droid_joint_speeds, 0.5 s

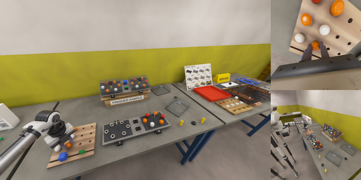R joints -89 90 88 111 -90 -92 -61, 628 264 41, 0 1 -100, 64 -76 0, 26. Torso joints 619. Base. Camera 256 -26 582, 81 -25 -53, -29 -96 0

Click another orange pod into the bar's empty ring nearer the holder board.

[0.18, 0.18, -0.22, 0.18, -0.27, -0.12, -0.38, 0.85, -0.003, 0.000, 0.000, 0.000]
